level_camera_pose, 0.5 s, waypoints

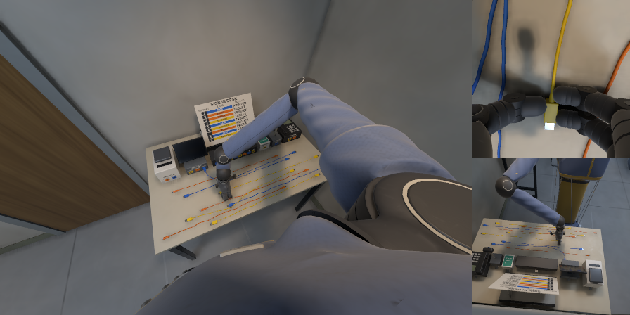R -85 937 443, -7 100 5, 47 8 -88, 8, tips 0 -17 157, 15 11 157, -15 16 158. Base. Camera 938, 0 79 61, 100 0 0
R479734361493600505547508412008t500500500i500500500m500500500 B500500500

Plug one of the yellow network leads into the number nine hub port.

R479734361492600505546508412000t500516491i500489495m500487494
